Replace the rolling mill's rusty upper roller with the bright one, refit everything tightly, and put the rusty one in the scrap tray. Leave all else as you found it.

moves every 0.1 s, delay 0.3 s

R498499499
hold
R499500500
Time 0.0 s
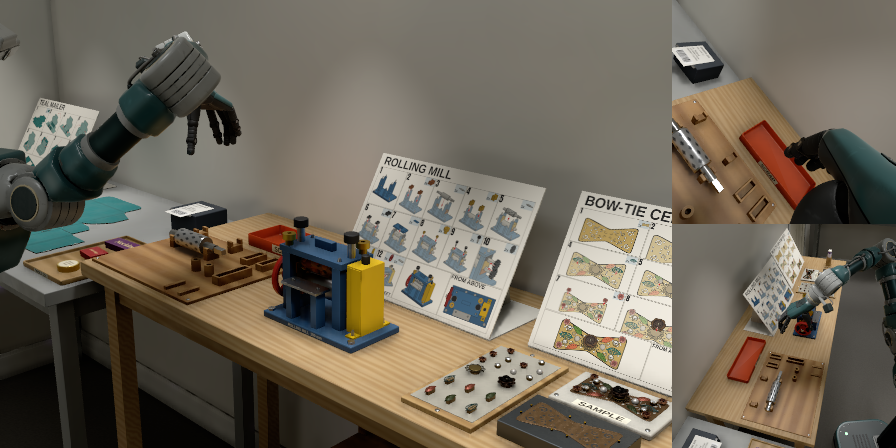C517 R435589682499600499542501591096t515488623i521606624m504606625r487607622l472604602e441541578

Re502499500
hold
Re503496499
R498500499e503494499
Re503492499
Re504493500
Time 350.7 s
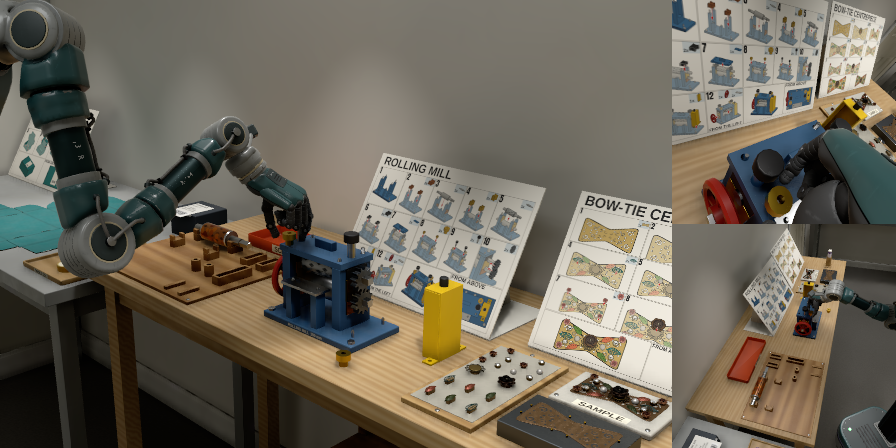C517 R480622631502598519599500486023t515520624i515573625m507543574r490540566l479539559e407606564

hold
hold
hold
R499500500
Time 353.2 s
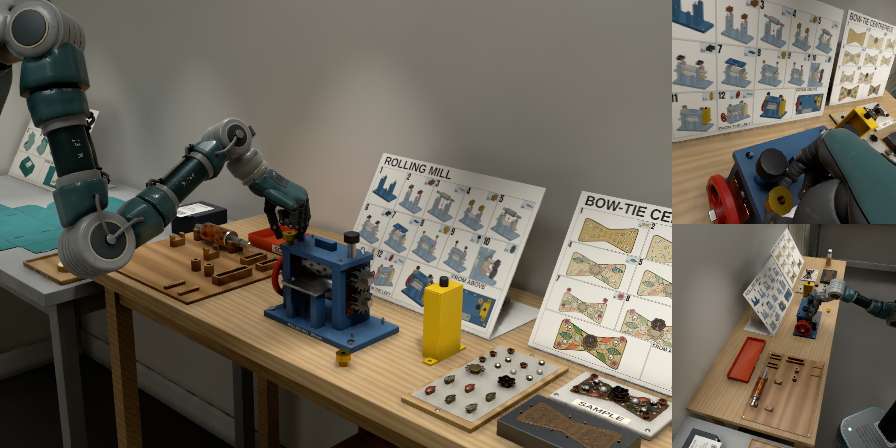C517 R480622631501598519600501492011t515528624i515565625m507543570r490540562l479540556e408604561

hold
Rm500500497r500501498l500501498
R499498499
Rm500501498r500501499l500501498
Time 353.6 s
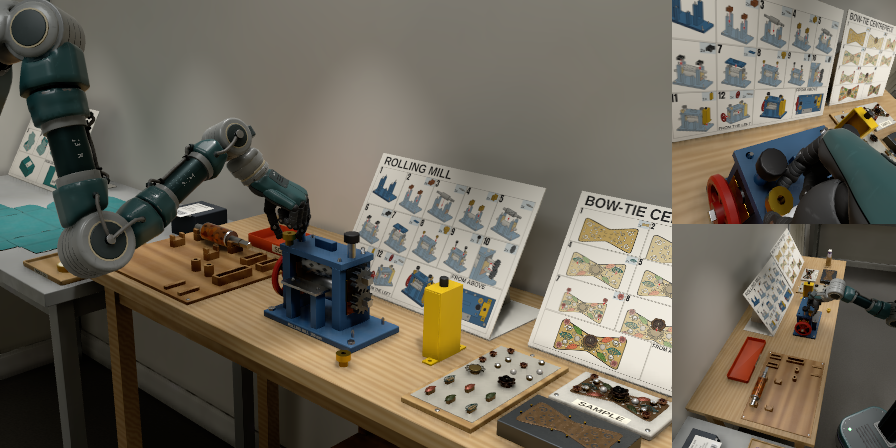C517 R480622631501598519600501492011t515528624i516564625m507544567r490540559l479540554e408604561

hold
hold
R499499499500508499500m500501499r499501499
R498499499500515499500
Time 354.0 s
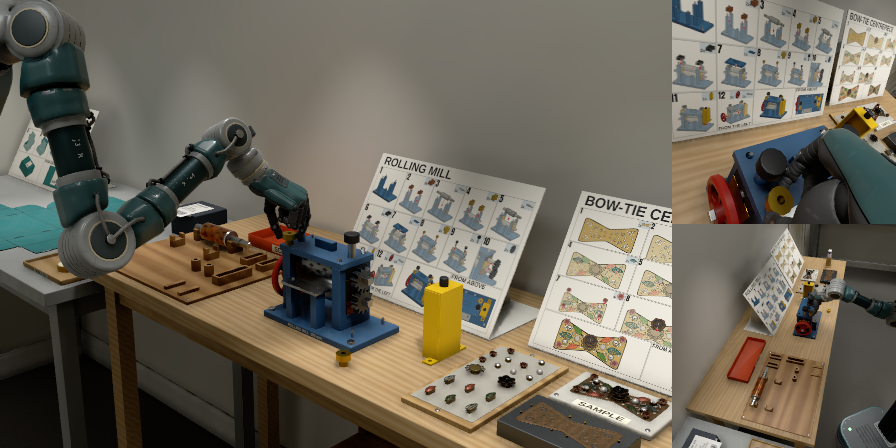C517 R480622631501598519600501492011t515528624i516564625m507544564r490542557l478542551e408604561

R498499500500518500500t502515496
R498499500500519500500e499506521
R498499499500519500500
R497499499500519500500
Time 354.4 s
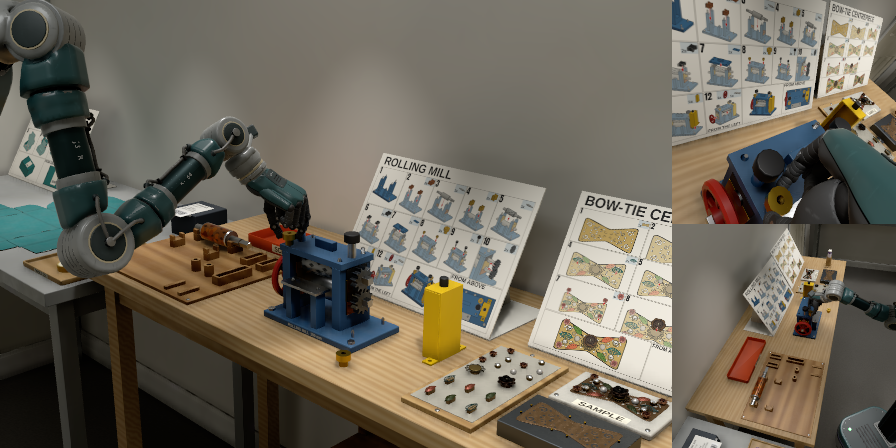C517 R480622631504598519598500479012t515528624i516565625m507545563r490542556l478542550e406606564

R497499499500518500500
R497499499500518500500t502515496i502485496
R497499499500518500500t502518494i502482494
R497499499499518500500t502515496i502485496
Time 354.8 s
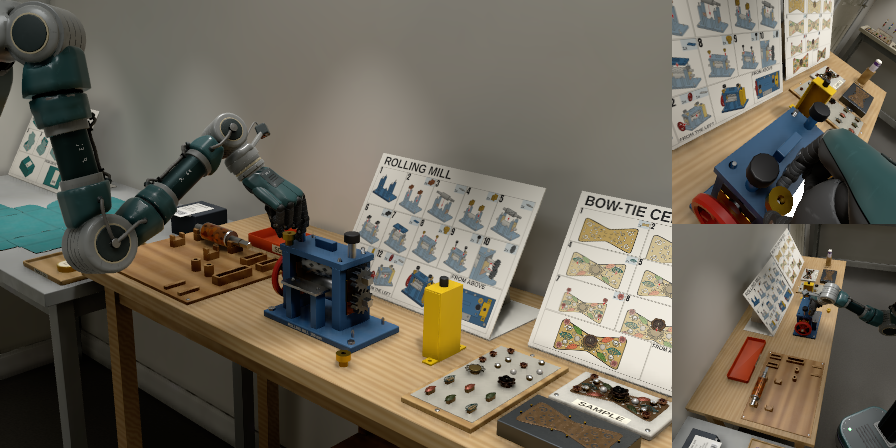C517 R480622631509598517588500452011t515529624i516565625m507545562r489542556l478542550e405608574

R497499500499519500500t503518495i502482494e504501522
R498499500500519500500t503516496i502484495r500501499
R498499500500518500500t503513496i501485495
R498499500500518500500t505517495i502482494
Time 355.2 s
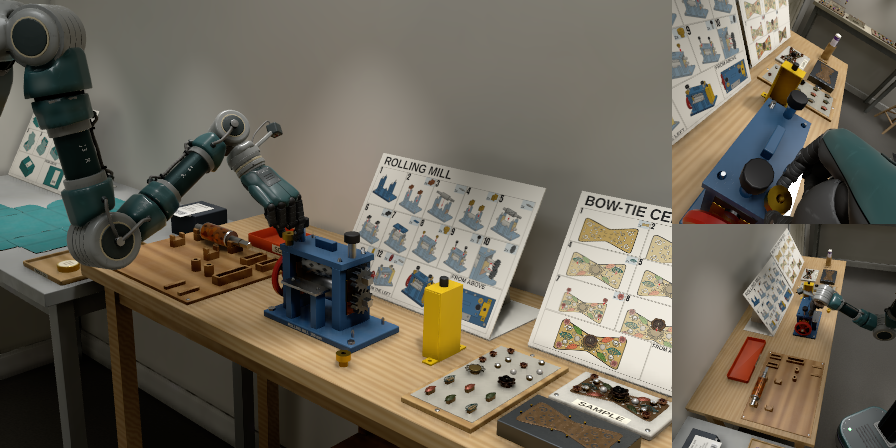C517 R480622631514598513572499431010t515530624i516565625m507545562r489542556l478542550e404609584

R498500500500518500500t506520493i503479492
R498500500500518500500t508523492i504476491e495498530
R499499499500498500500t509525490i504474489e501500497
Rt511525490
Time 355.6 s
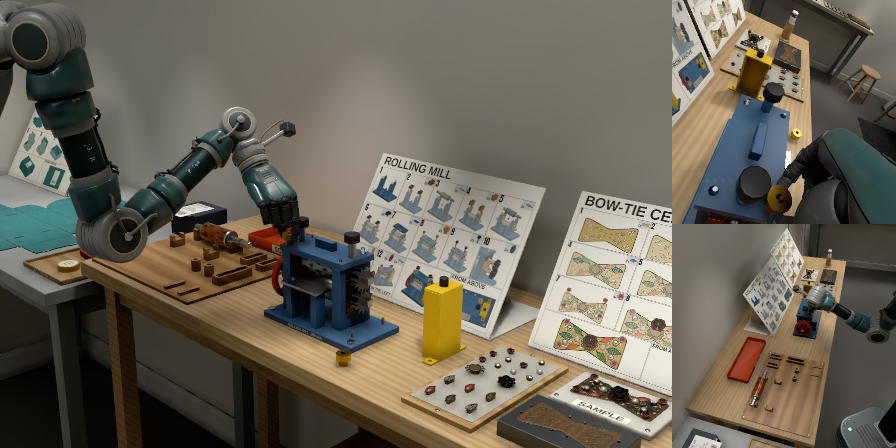C517 R480622631517598509551499414009t512531624i515565625m507545562r490543555l478542550e405609593

Rt511524491i504473489
Ri505475490
hold
Rt509528489i502471487
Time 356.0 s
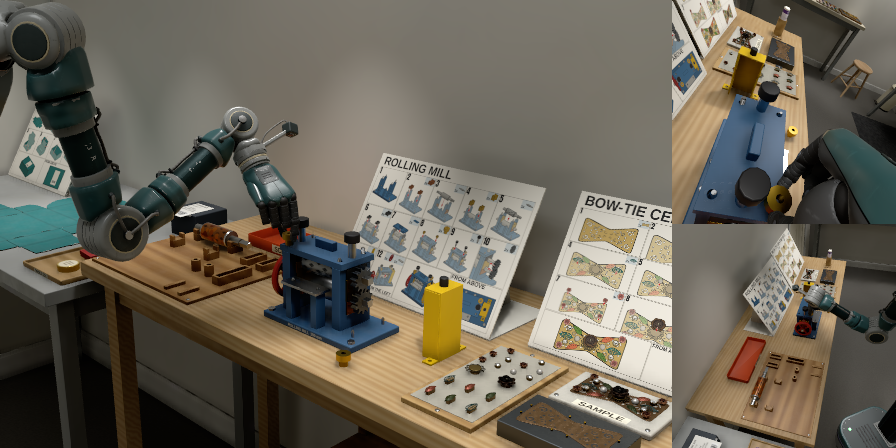C517 R480622631517598509550499413009t512531624i515564625m507545562r490543555l478542550e405609595

R501499501500503499500i496470486
R500499501500507500500t508528488i498471486
R498499500500509500500t512528488i503473488e496499518
R498499499500509500500e492499522
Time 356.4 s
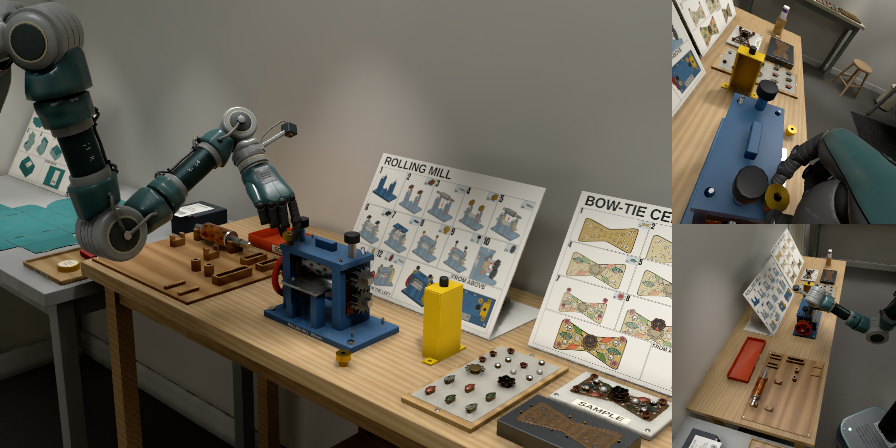C517 R479622631518598509549499413009t513531624i519564625m507545562r490543555l478542550e405609595

R498499499500497500500e504500492
Rt514529488i505474489
hold
hold
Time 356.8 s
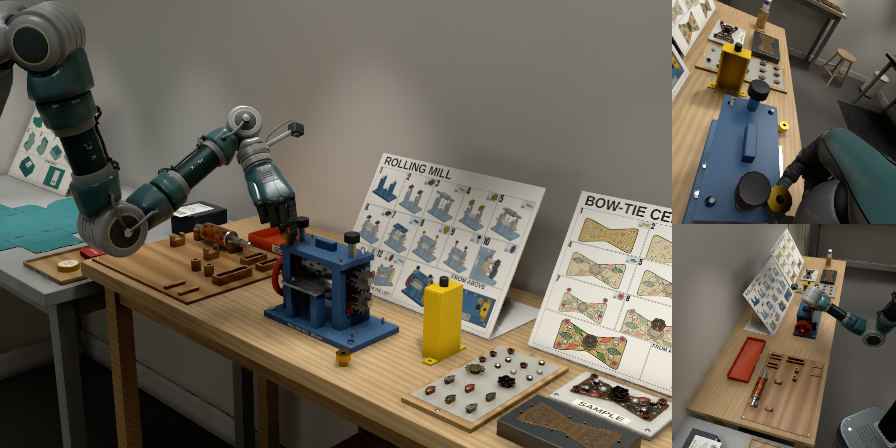C517 R480622631518598507540499408009t511531623i515564625m507545562r490543555l478542550e403609601

hold
Rt507515496i502486496
Rt499500500i499500500
Rt500499500i499501500
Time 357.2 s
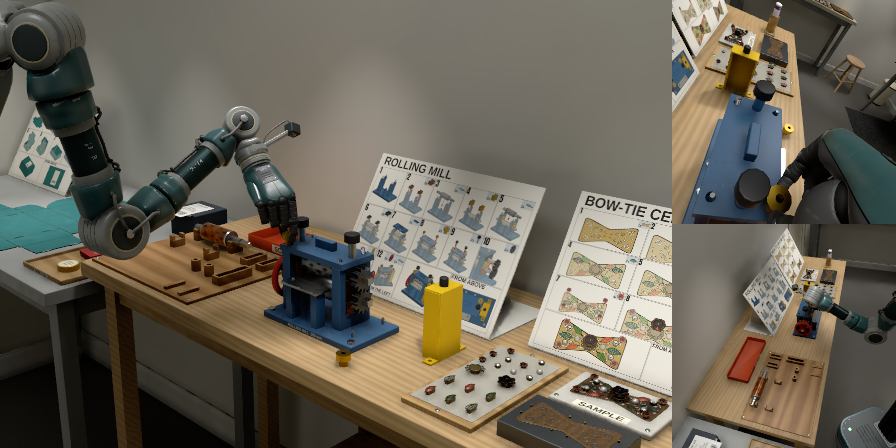C517 R480622631518598508546499411009t513531623i515564625m507545562r490543555l478542550e405609596

Rt501499500i500501500
Rt501498500i500501500
Rt501498500i500502500
Rt501490500i500509500m500499504r500498504l500498503
Rt502492500m500498507l500499503
Ri500504500m500498507r500498507l501498506
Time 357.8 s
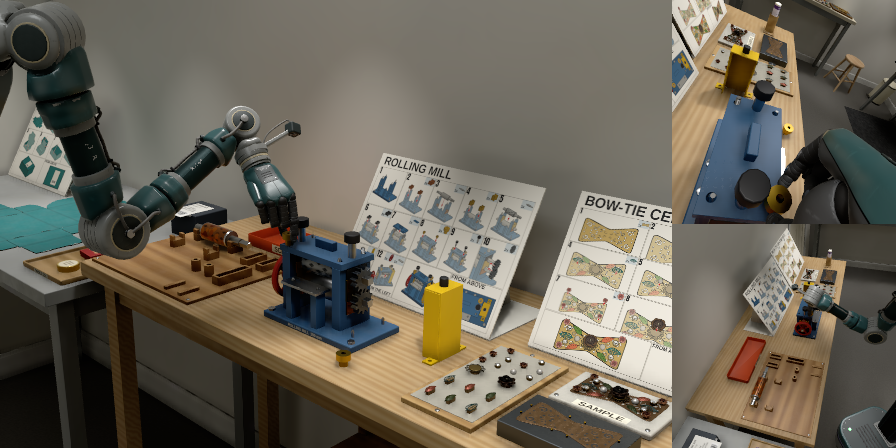C517 R480622631518598508545499411014t512528624i515567625m507545562r490543555l478542550e405609597

Rm499500506r500500504l501499503
R498496499m499500505r500500504e498500504
R496489498l500500502e494500510
R494482497m500500502r500500502e490500517
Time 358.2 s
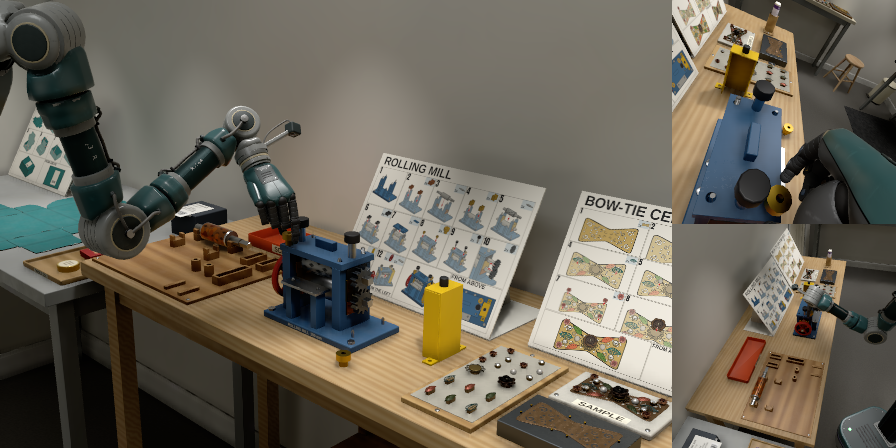C517 R480622631518598508545499411024t514520624i515575625m507543570r490541562l478540555e405609597

R493478496r500500502e488499522
R493478495t501500501l501500502e489498522
R494480496r500499501e492497519
R496486497e495498513
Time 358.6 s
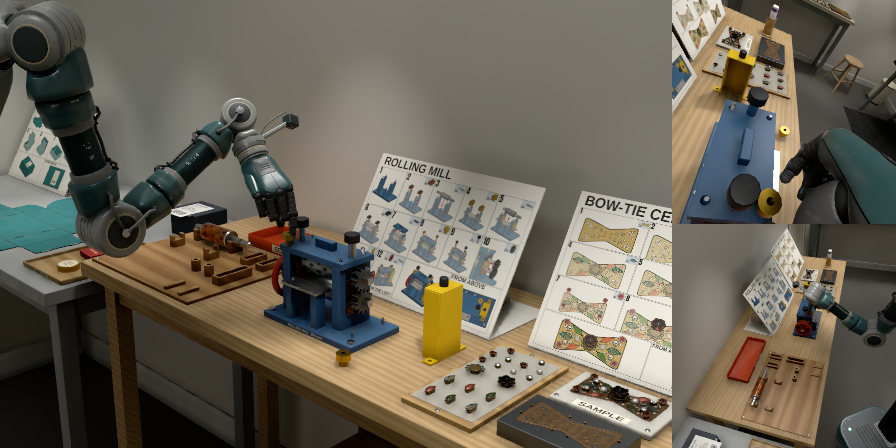C517 R478617631518598508545499411024t514519624i515575625m506543574r490541565l478539558e403609601

hold
hold
hold
R504499490498495501500
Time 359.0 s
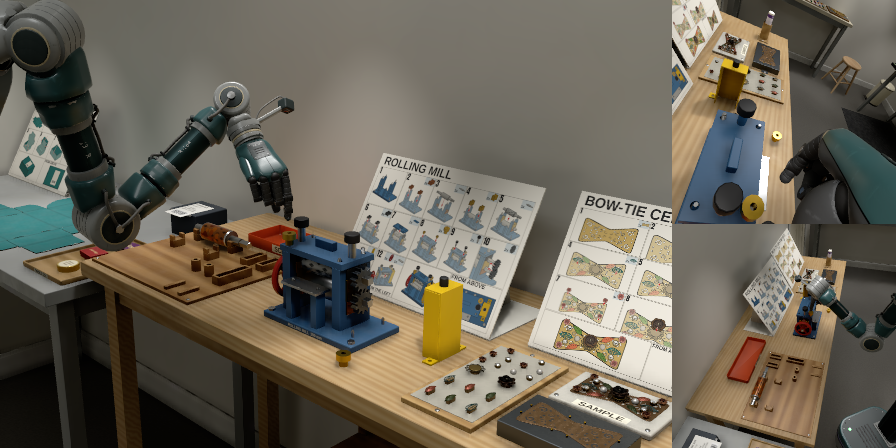C517 R477609630518598508545499411024t515519625i515575625m506543574r490540566l479539559e399608608

R509498480496490501500
R514498472496486502500
R516498469495484503500
R517498468494483503500
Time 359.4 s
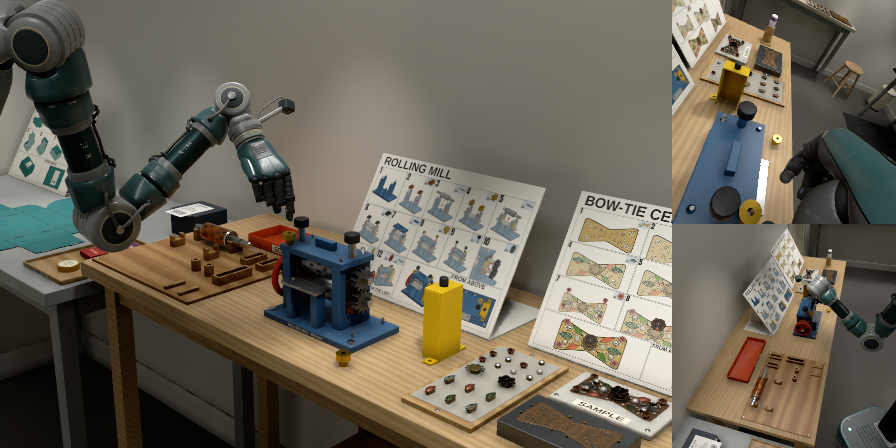C517 R478610627517598507549498413024t515519625i515575625m506543574r490540566l479539559e399608607

R517498468494483502500
R517498468495483502500e511499464
R517498467495483503500
R517498467494483503500
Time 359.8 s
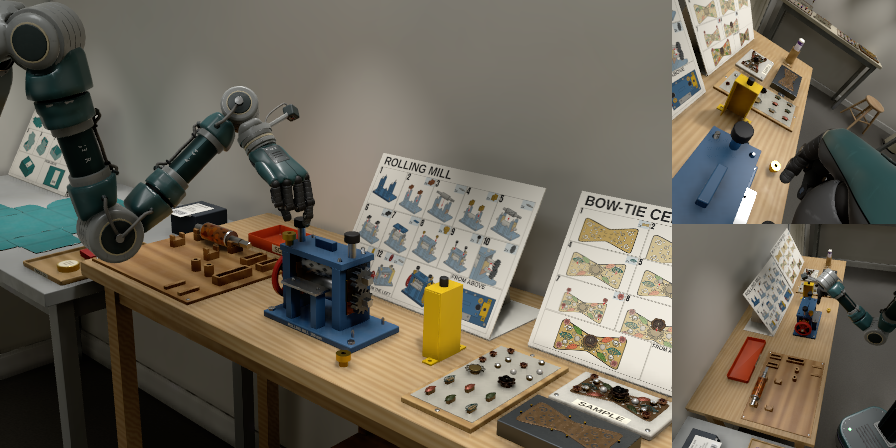C517 R485609614511599502568494427024t515519625i515575625m506543574r490540566l479539559e404609596

R517499468494483502500
R517499468494483502500
R517499468495483502500
R517499469495483502500
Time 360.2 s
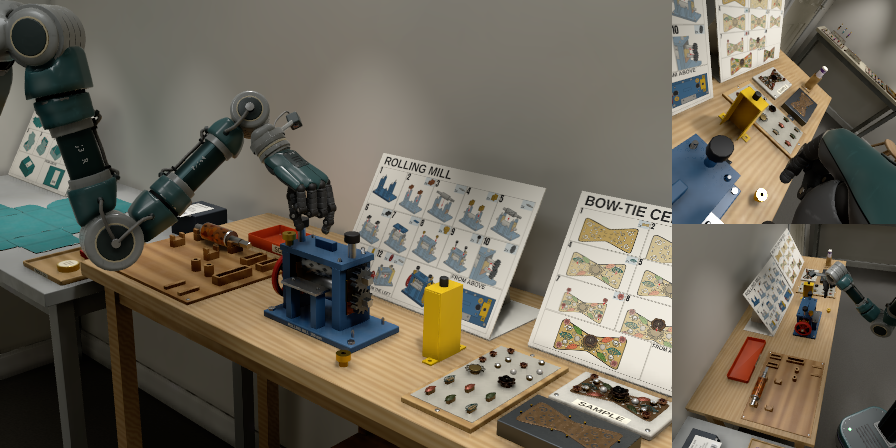C517 R493609600507600496585492448024t515519625i515575625m506543574r490540566l479539559e408608581

R516502470494483502500
R514508473494483503500
R512516477494483503500e499490470
R509529483494483502500
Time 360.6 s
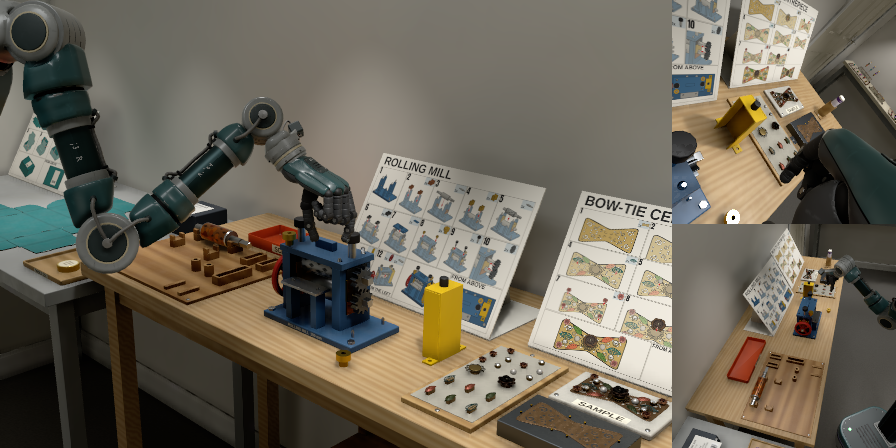C517 R501609587505599490596493472024t515519625i515575625m506543574r490540566l479539559e411605568

R505540489495484502500
R501548496496486502500
R500551500496488501500
R499551502496489501500
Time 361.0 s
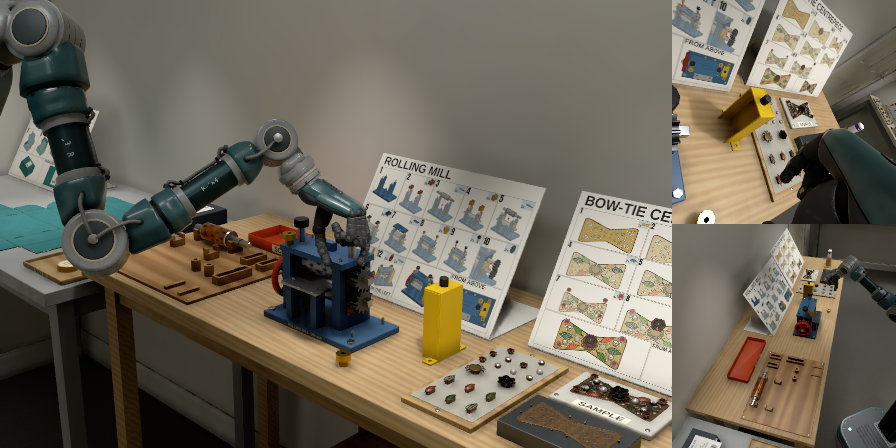C517 R506618577504598482600496497024t515520625i515575625m506543574r490540566l479539559e410602555

R499546502496489501500
R498537501497491501500
R498527501498494501500
R499514501
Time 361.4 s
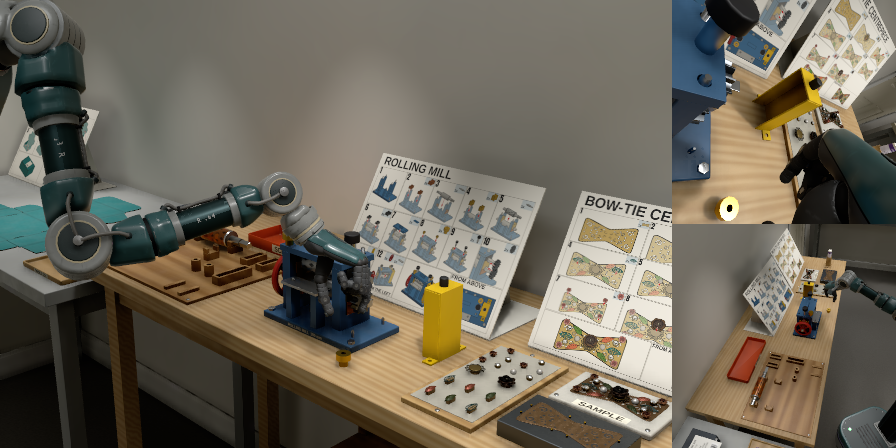C517 R507639576505597477599499515024t515520625i515575625m506543574r490540566l479539559e404602552

R499504501500499500500
hold
hold
hold
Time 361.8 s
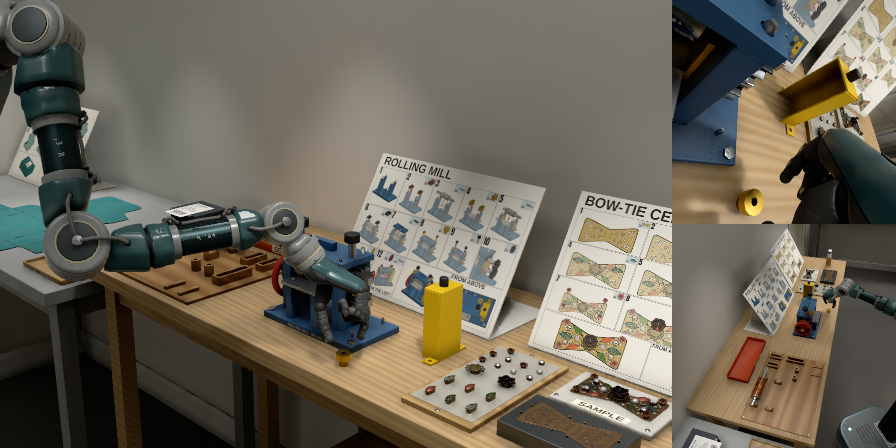C517 R506649576505597475597501523024t515520625i515575625m506543574r490540566l479539559e403602551

hold
R500499501
R500499502
hold
R499499501
hold
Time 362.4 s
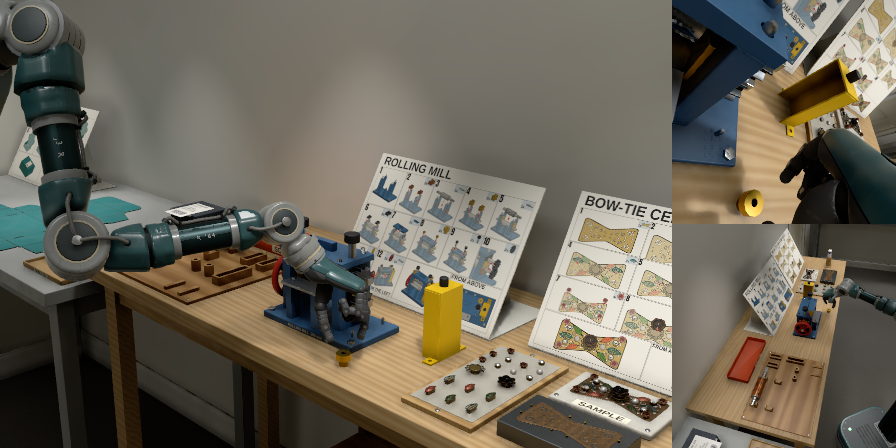C517 R506649576505597475597501523024t515520625i515575625m506543574r490540566l479539559e403601551

hold
R499505501
R498511501
R498515501
R498516501
R498515501
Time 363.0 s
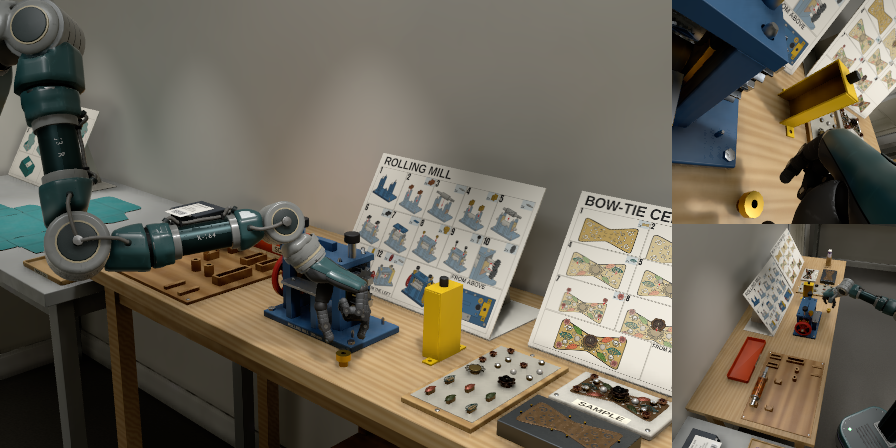C517 R507650577505597475597501523024t515520625i515575625m506543574r490540566l479539559e403602552

R498513501
R498508500
hold
hold
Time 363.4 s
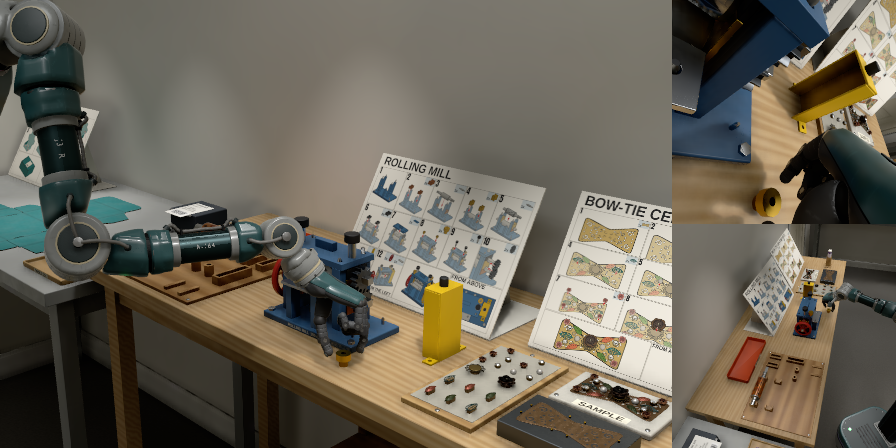C517 R506656577505597475597501523024t515520625i515575625m506543574r490540566l479539559e403603553

hold
Rt500506500i500495500
hold
Rt500506500i500495500
Rt500505500i500495500
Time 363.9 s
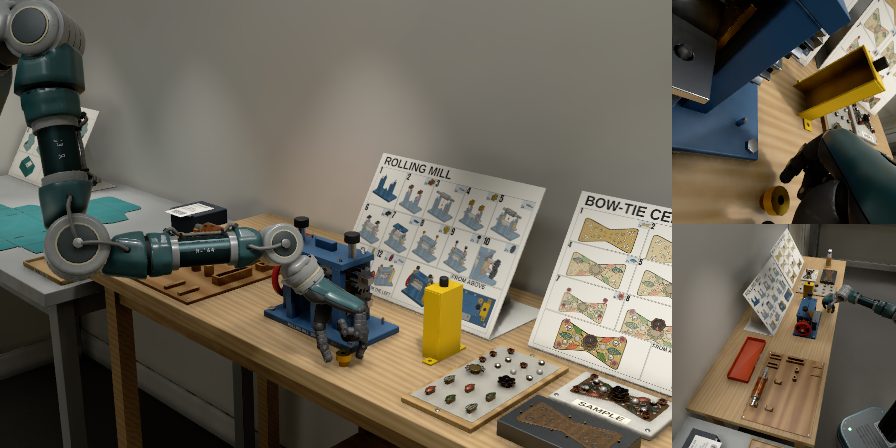C517 R506659577505597475597501523024t515520625i515575625m506543574r490540566l479539559e402603554

Rt500505500i500495500
Rt500505500i500495500
Rt499500500
Rt500507498i501492498m500500499r500500499
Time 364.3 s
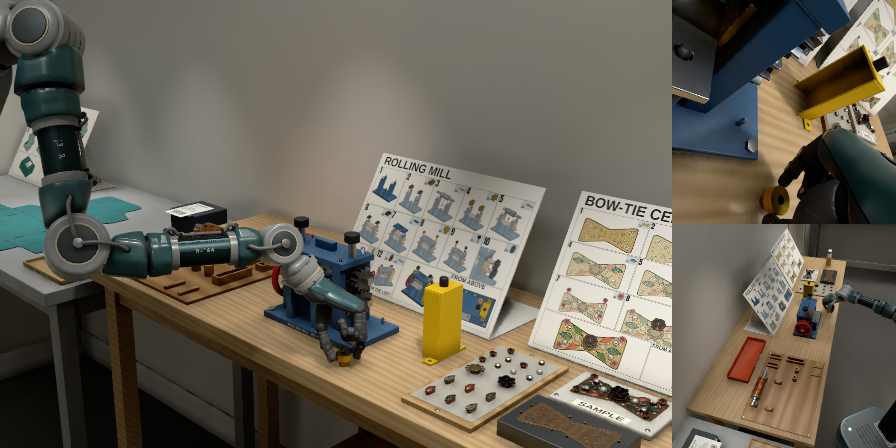C517 R506659577505597475597501523014t515527625i515569626m506543574r490540566l479539559e402603554

Rt501515495i502485495m500500497r500500497l500500497
Rt502521493i503481493
Rm500500497r500500497
Rt502520493i503481493m500500497r500500497l501501498
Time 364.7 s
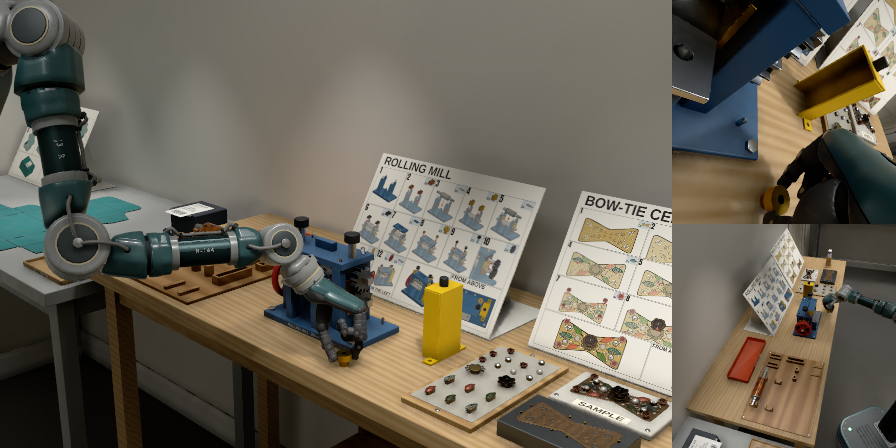C517 R506659577505597475597501523011t515528625i515566626m506543574r490540566l479539559e402603554

Ri503481494m500500497l501501498
Rm500500497r500500497l501501498
Rm500500497l500500498
R499494501t501519494i503480493m500500497r500501497l500500498
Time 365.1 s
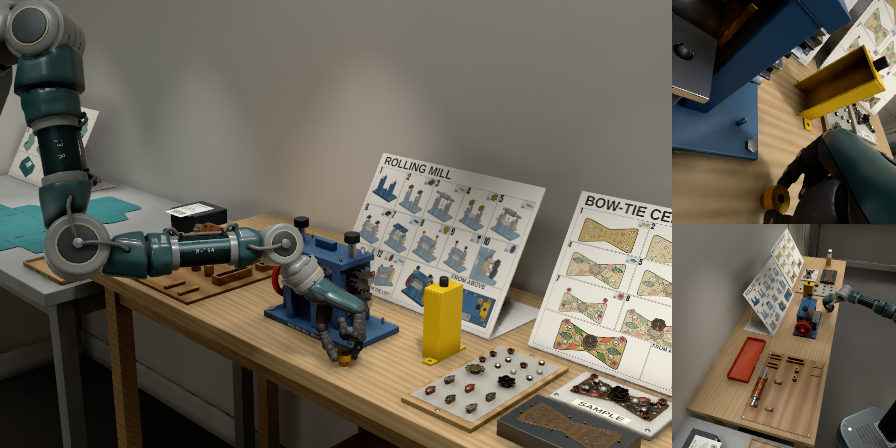C517 R506659577505597475597501523009t516530624i515565625m506543570r490540562l479540556e402603554

R499485501
R500472502m500501497r500501498l500501498
R502460505
R503452508
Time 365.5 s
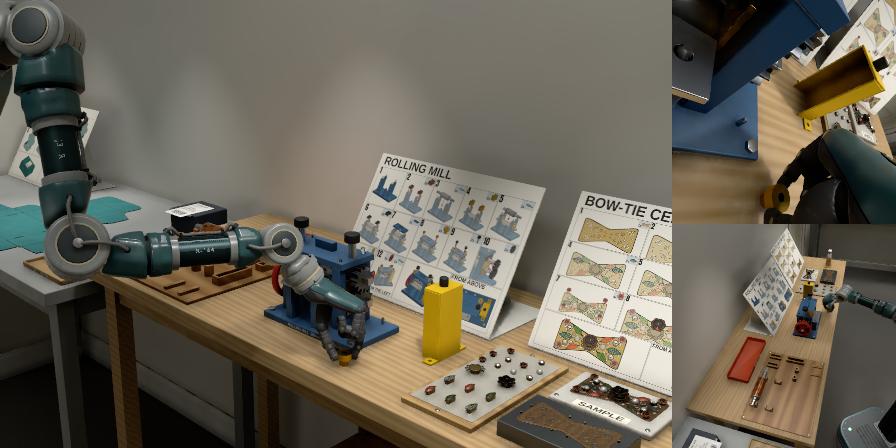C517 R506658577505597475597501523008t516531624i516565625m506544566r490540559l479540553e402603554

R504448511m500501499r500501499
R505448514500501500500
R507449518500504500500
R510453523500509500500r499502499
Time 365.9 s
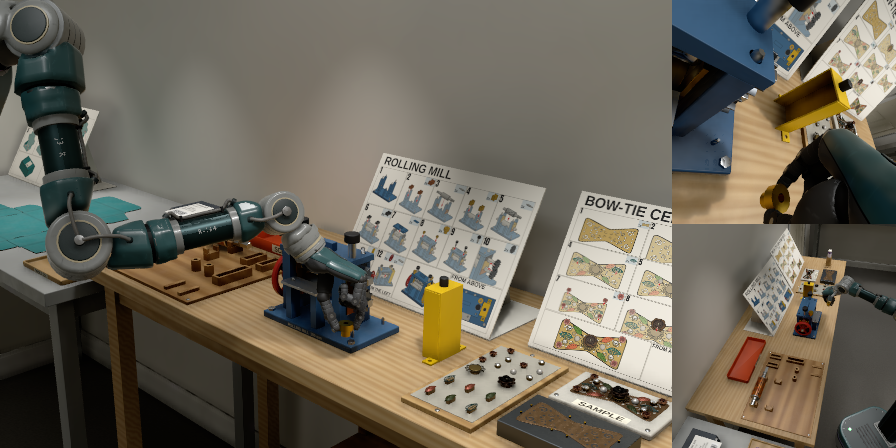C517 R507643579505597475597500523009t516531624i516565625m506544563r490541557l478541551e405601551

R512458529500513500500
R513465535500516500500e542494533
R513472539500517500500
R512480541500513500500
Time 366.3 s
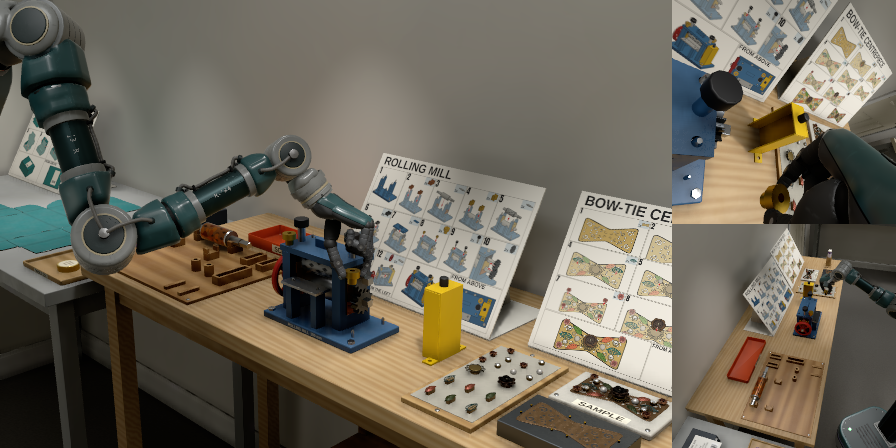C517 R510621586504597475599500517009t516531624i516565625m506545562r490542556l478541551e415599555

R509489543500507500500
R505497542500503500500
R502503537
R498509527500500500500
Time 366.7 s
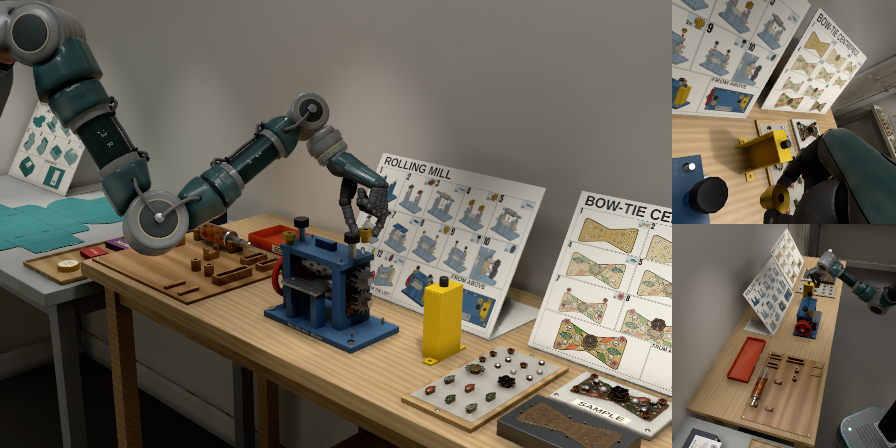C517 R516609602499597475600500495009t516531624i516565625m506545562r490543556l478541551e431597570

R495514514
R492516504
R492515500
R493511500
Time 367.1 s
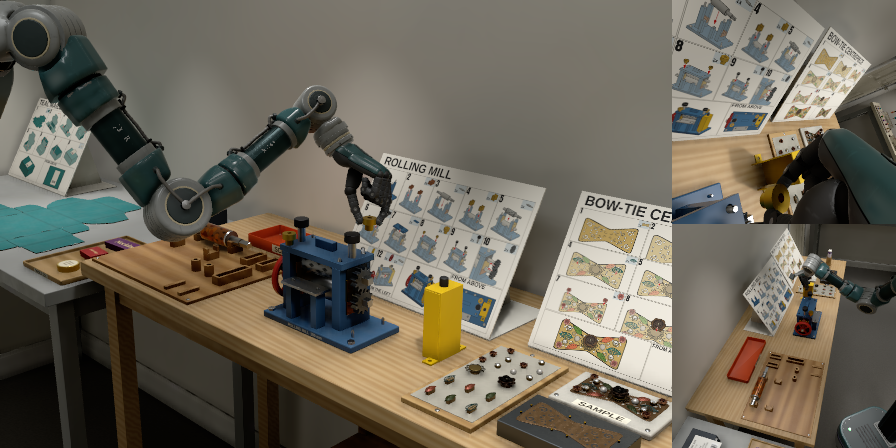C517 R517610617498597474600500492009t516531624i516565625m506545562r490543556l478541551e436595581

R496505500
hold
R499500499
hold
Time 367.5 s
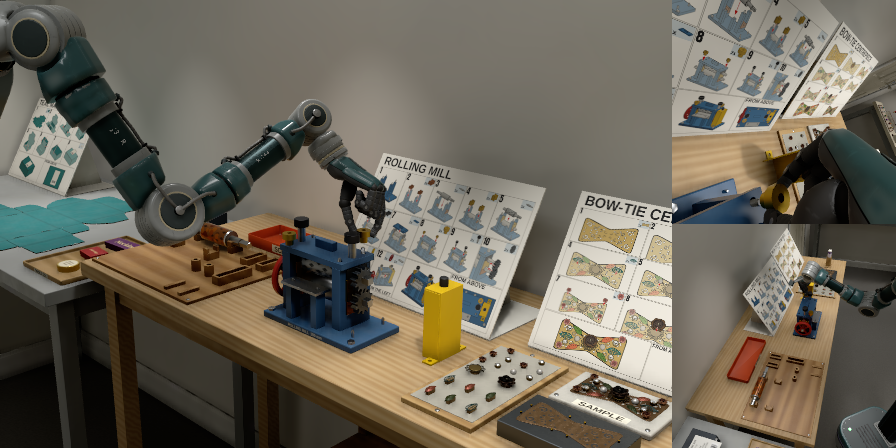C517 R515617619498597474600500492009t516531624i516565625m506545562r490543556l478541551e432598581

hold
R500500498
R500501498
hold
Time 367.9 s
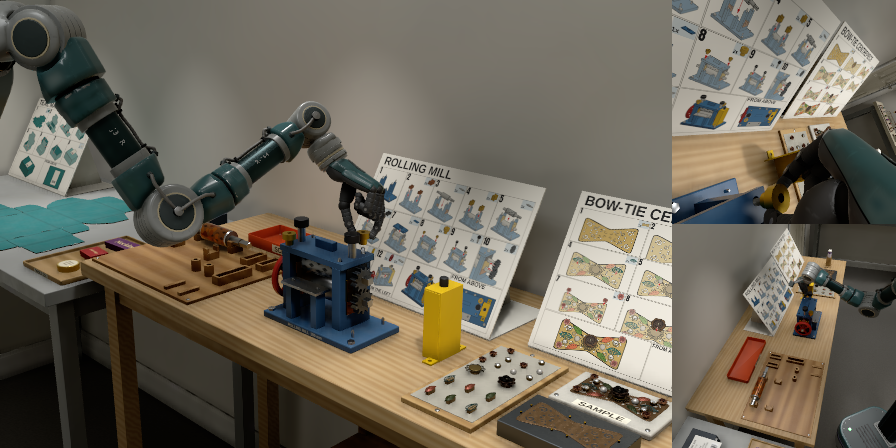C517 R515617619498597475600500492009t516531624i516565625m506545562r490543556l478541551e432598580

hold
hold
hold
hold
